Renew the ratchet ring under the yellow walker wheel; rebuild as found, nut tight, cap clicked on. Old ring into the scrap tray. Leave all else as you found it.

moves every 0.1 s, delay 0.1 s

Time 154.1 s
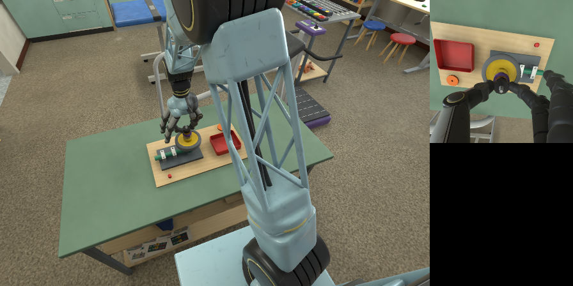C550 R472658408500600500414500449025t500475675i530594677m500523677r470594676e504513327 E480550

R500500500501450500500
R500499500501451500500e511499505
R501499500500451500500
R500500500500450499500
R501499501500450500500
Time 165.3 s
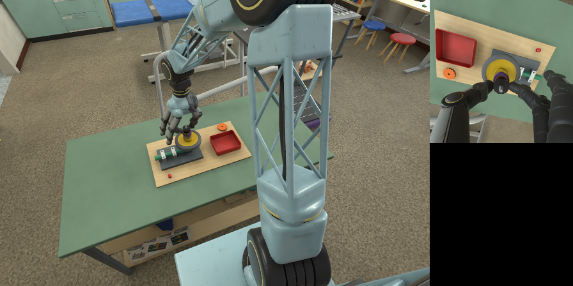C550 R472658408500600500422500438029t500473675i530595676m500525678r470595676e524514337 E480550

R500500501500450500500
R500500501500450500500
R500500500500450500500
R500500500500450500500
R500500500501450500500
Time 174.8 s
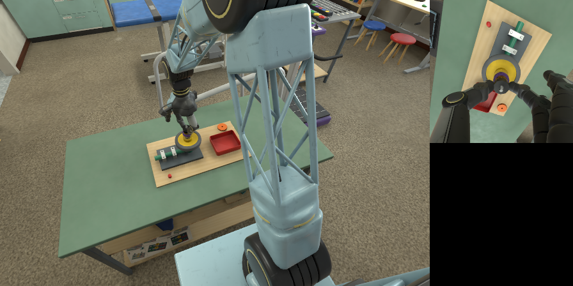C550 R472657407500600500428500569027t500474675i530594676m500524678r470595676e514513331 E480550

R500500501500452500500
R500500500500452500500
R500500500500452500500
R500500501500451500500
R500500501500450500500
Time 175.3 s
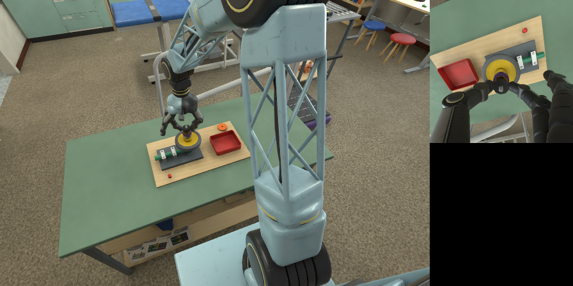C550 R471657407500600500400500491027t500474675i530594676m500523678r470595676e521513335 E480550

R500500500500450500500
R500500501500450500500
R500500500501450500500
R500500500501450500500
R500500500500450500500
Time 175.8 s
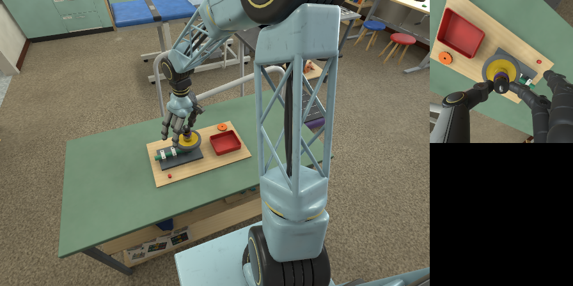C550 R472657407500600500444500417027t500474675i530594676m500524678r470595676e528514339 E480550

R500500501500450500500
R500500501500450500500
R500500500501450500500
R499500500500450500500
R499500500500453500500
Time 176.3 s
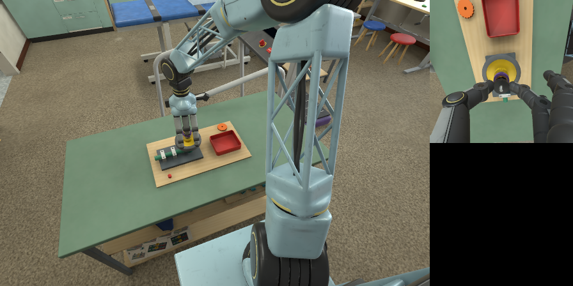C550 R472657408500600500529500404027t500474675i530594676m500524678r470595676e537517344 E480550

R500500500500470500500
R500500500500488500500
R499500500500498500500
hold
hold
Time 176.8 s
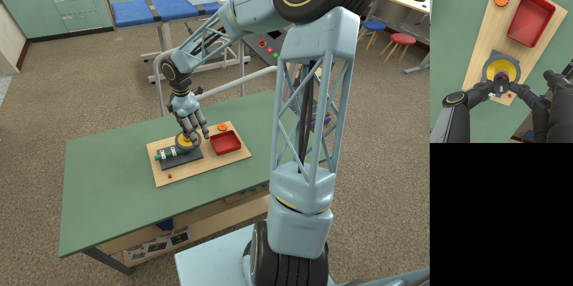C550 R472657408500600500568499426027t500474675i530594676m500524678r470595676e542519348 E480550

Rt500504499m500493498
R500500500500502500500t500501500m500499500
R500500500500504500500t500499500m500501500
R500500500500509500500
R500501500500524500500t500499500m500501500
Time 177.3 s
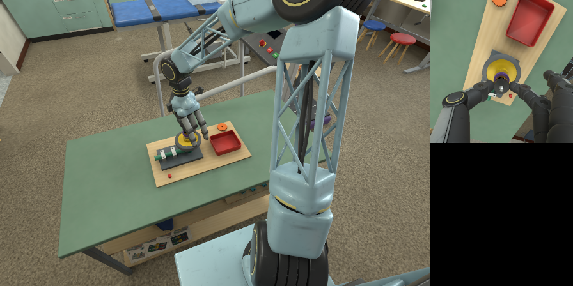C550 R471657408500600500566500425029t500473676i530594676m500525678r470595676e541519347 E480550

R500501500500539500500t500498500i500502499m500501500r500502499
R500500499500548500500t500495500i500506498m500505500r500505497
R500499500500550500500t500494500i500517491m500506500r500516492
R500499500500550500500i500520489m500504500r500517490
R500500500500550500500t500498500i500518488m500501500r500516490
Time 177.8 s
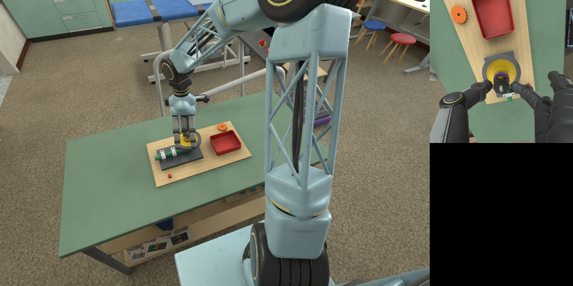C550 R471657408500600500498500400040t500468676i530606671m500531678r470606671e535516343 E480550

R500500500500550500500i500513490r500514489
R501500500500550500500i500509493r500511492
R501500500500550500500r500507494
R500499500500550500500i500503498r500503497
R500499500500549500500
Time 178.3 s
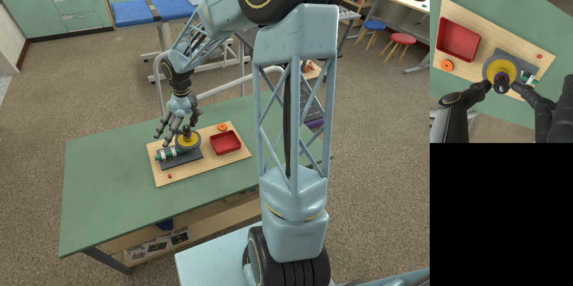C550 R472657408500600500421500439042t500467676i530624658m500531678r470623659e526514338 E480550

R500500500500548500500
R500500500500548501500i500501499r500503497
R500500500500548501500r500503497
R500500500499548500500r500506495
R500500500499548500500
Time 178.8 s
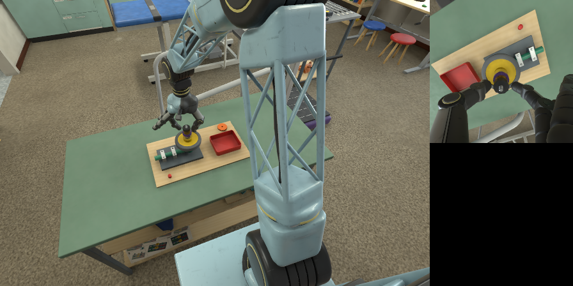C550 R472657408500600500402500520042t500467676i530623659m500531678r470618663e520513334 E480550

R500500500500548500500r500505496
R501499500500548500500r500503497
R500500500500548500500
R500500500500548500500
R500500499500548500500
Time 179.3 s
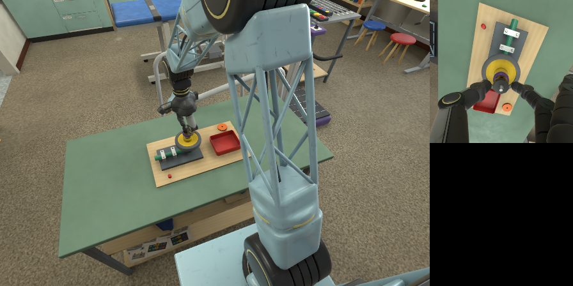C550 R472657408500600500451500587042t500467676i530623659m500531678r470624657e513513331 E480550

R500499500500548500500
R500500500500548500500
R500500500500548500500
R500500500500548501500
R500500500500548500500
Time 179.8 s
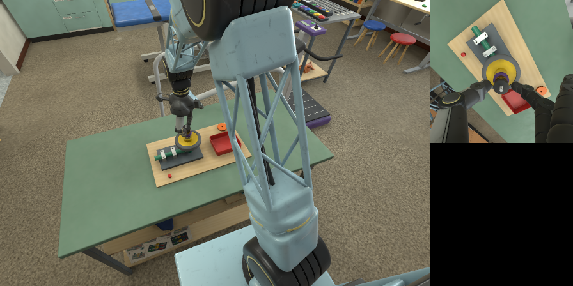C550 R472657408500600500533500594042t500467676i530623659m500531678r470625657e507513328 E480550

R500500500500548500500
R500500500500547500500
R500500500500547500500
R501500500500548500500
R500500500500549500500
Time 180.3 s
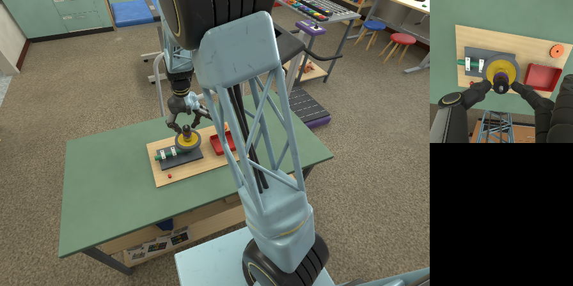C550 R471657408500600500593500537042t500467676i530623659m500531678r470625657e500513324 E480550

R500500500500549500500
R500500500500550500500
R500500500500550500500
R500500500500550500500
R500500500500550500500
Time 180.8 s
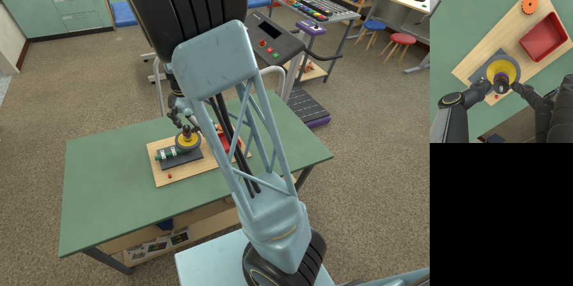C550 R472657408500600500588500452042t500467676i530623659m500531678r470625657e492515321 E480550

R500500500500550500500
R500499500500544500500
R500500500500526500500
R500500500500509500500
R501500500
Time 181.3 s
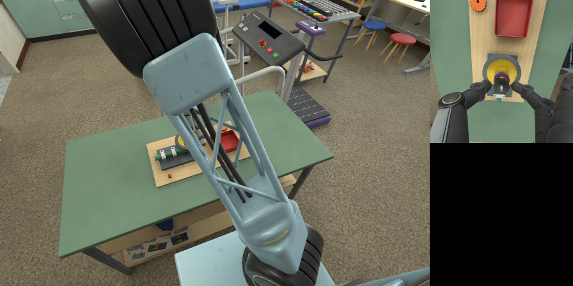C550 R472657408500600500538500407042t500467676i530623659m500531678r470625657e484517317 E480550

hold
Rm500499500
Rt500504500m500495500
Rt500505500m500494500
Rm500494500
Rt500505500m500494500
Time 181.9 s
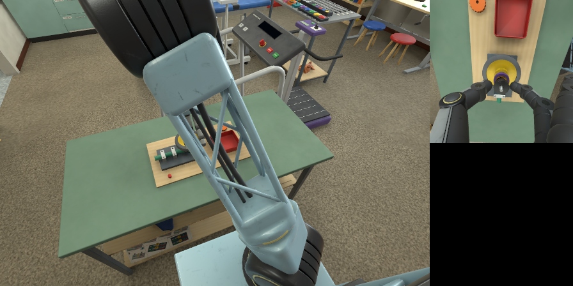C550 R472657408500600500538500407035t500469676i530623659m500528678r470625657e484518317 E480550

Rt500505500m500499499
Rt500500501m500498499
Rt500502499i500501499m500493498r500498502
Rt500505498i500497502m500488497r500493506
Rt500506498i500492506m500488497r500493506
Rt500507498i500491507m500488497r500492506
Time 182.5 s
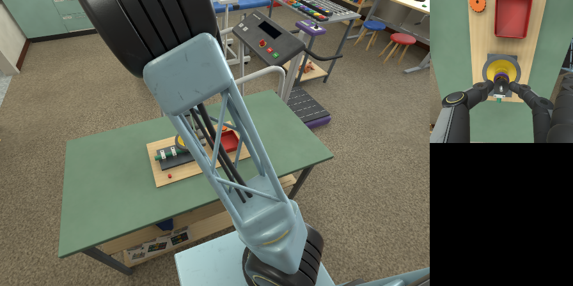C550 R472657408500600500538500408030t500472676i530622659m500525678r470624658e484517317 E480550

R500500500500490500500i500494504r500492506
R500500500500477500500i500498502r500492506
R500500501500464500500m500488496r500492505
R500500501500456500500t500507498i500501499m500487496r500492505
R500500500500451500500r500492505
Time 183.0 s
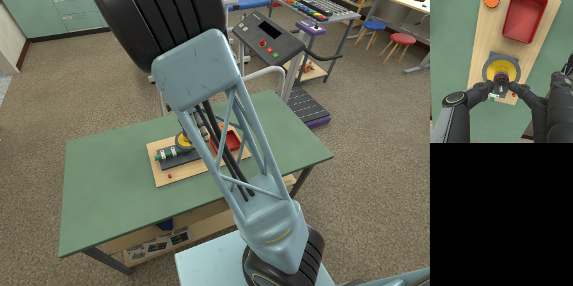C550 R472657408500600500562500422028t500473676i530608670m500524678r470610668e487516319 E480550

R500499500500450500500i500498501r500492505
R500500500501450500500i500496502r500492504
R500500500501450500500i500495503r500495502
R500500500500450500500
R500500500500450500500i500496502m500488496r500496501
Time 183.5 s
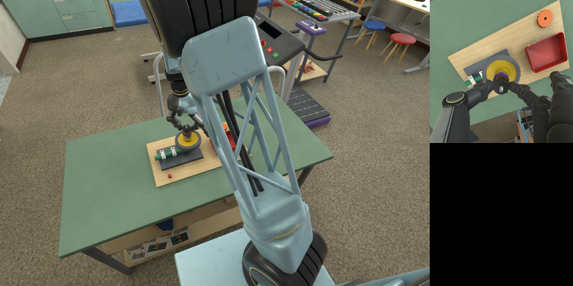C550 R472657408500600500600500498028t500473676i530604672m500524678r470598675e496514322 E480550

R500500500500451500500
R500500500500452500500
R500500500500452500500i500497501
R500500500500452500500
R500500500500452500500i500497501
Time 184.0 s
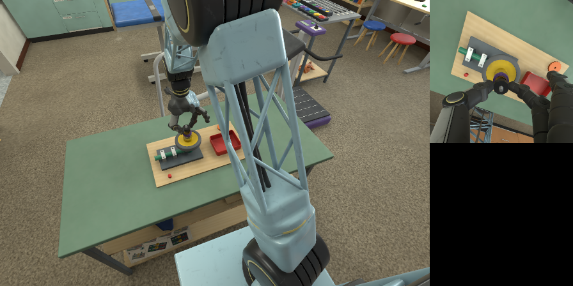C550 R472657408500600500566500575028t500473676i530599674m500524678r470594676e503513326 E480550

R500500500500452500500i500496501
R500500500500452500500
R500500500500452500500
R500500500500452500500
R500500500500452500500
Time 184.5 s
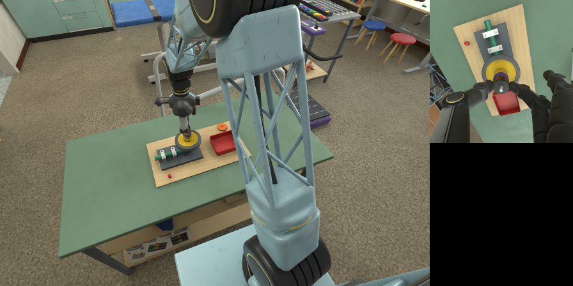C550 R471657408500600500496500600028t500473676i530594676m500524678r470594676e510513329 E480550

R500500500501452500500
R500500500501452500500
R501500500500452500500
R501500500500452499500
R500500500500452499500
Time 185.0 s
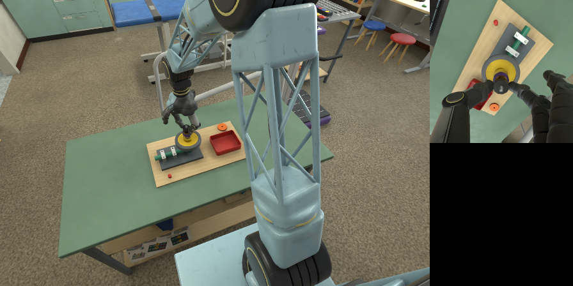C550 R471657408500600500417500556028t500473676i530594676m500524678r470594676e516513332 E480550

R500500500500452500500
R500500500500452500500
R501500500500451500500
R500500500500450500500
R500500500500450500500
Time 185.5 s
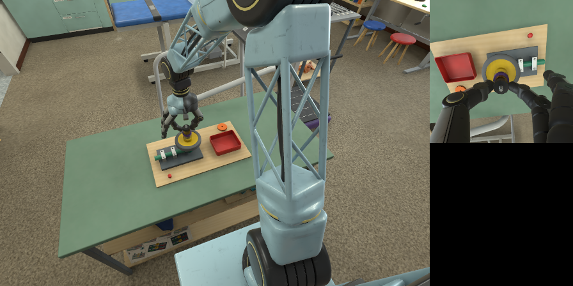C550 R471657408500600500403500474027t500473676i530594676m500524678r470594676e523513336 E480550

R500500500500450500500
R500500500500450500500
R500500501500450500500
R500500500501450500500
R500500500501450500500
